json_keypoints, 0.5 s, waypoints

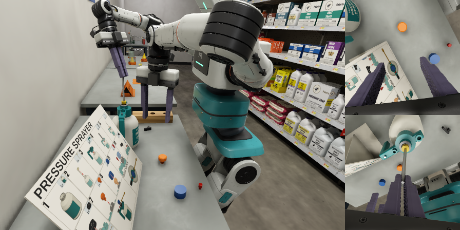R 455 -48 343, -30 28 -91, -69 -72 0, 6. L 336 168 247, 0 0 -100, -90 43 -1, 71. Base. Camera 399 787 536, -17 -90 -41, -98 16 6
{"right": {"points": [490.6, -81.8, 452.3, 464.3, -38.8, 342.6, 446.0, -57.8, 342.7]}, "left": {"points": [335.0, 168.6, 367.1, 294.4, 187.6, 246.8, 376.8, 148.4, 247.4]}, "base": [0.0, 0.0, 0.000]}

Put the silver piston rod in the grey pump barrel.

{"right": {"points": [491.1, -81.9, 360.0, 462.7, -41.1, 250.3, 448.8, -55.5, 250.4]}, "left": {"points": [335.2, 168.5, 367.1, 294.5, 187.5, 246.8, 377.0, 148.4, 247.4]}}
